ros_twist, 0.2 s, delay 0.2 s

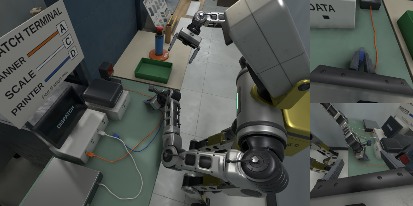R 362 -281 267, 22 84 -49, 91 0 42, 110. L 489 -138 17, 68 -20 -71, -28 -96 0, 15. Base. Camera 279 437 778, 18 -60 -78, -96 -29 0

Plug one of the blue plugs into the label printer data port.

right_twist: {linear: {x: 0.000, y: 0.000, z: 0.000}, angular: {x: 0.00, y: 0.00, z: 0.00}}
right_gripper: {position: 0.110}
left_twist: {linear: {x: 0.043, y: 0.055, z: 0.088}, angular: {x: 0.00, y: 0.00, z: 0.15}}
left_gripper: {position: 0.000}
cmd_vel: {linear: {x: 0.000, y: 0.000}, angular: {z: 0.00}}
